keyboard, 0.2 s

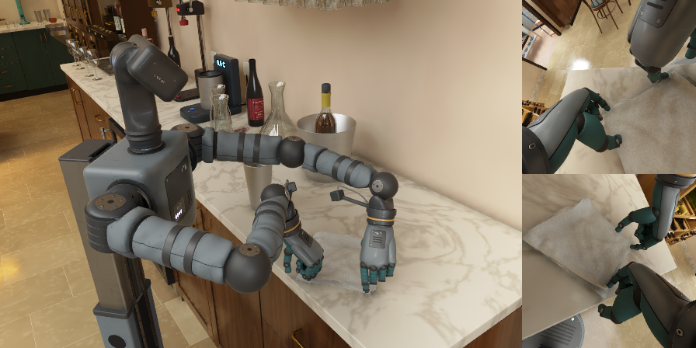R 52 694 845, -26 96 12, 92 29 -26, 22, tips 15 21 124, 15 72 125, 6 44 74, -10 40 66, -21 39 59. L 212 694 818, 5 97 23, 28 -24 93, 34, tips 15 -12 124, 15 -80 125, 7 -44 74, -10 -40 66, -22 -39 59. Camera 716, -3 45 89, 100 6 0

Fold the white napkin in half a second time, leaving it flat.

R> d1 r6 s1
